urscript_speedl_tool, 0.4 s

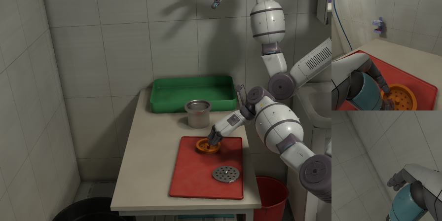R 140 410 1829, -83 42 -37, -51 -28 82, 119, tips 21 -14 152, 30 130 154, 6 130 155. L 131 887 1433, -36 85 39, 73 -1 68, 7, tips 21 -38 153, 23 -78 155, 8 -54 93. Camera 947, -3 46 89, 100 7 0

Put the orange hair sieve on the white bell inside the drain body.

speedl(in_tool([0.000, 0.000, 0.000, 0.00, 0.00, 0.00]), a=5) # right
rq_move(0) # right
set_thumb([0.000, 0.000, 0.000]) # right
set_index([0.000, 0.000, 0.000]) # right
set_middle([0.000, 0.000, 0.000]) # right
speedl(in_tool([0.013, -0.002, 0.082, 0.00, 0.00, 0.00]), a=5) # left
rq_move(239) # left
set_thumb([0.000, 0.000, 0.000]) # left
set_index([0.000, 0.000, 0.000]) # left
set_middle([0.000, 0.000, 0.000]) # left
